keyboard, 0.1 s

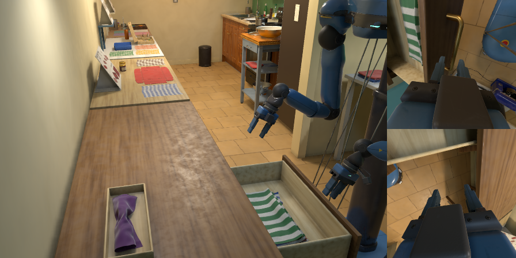R 285 669 1385, -46 88 -9, -86 -47 -17, 60. L 536 797 1072, -49 87 -10, 85 50 17, 33. Base. Camera 1540, -1 42 91, 100 2 0

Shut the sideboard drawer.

L> a2 f6
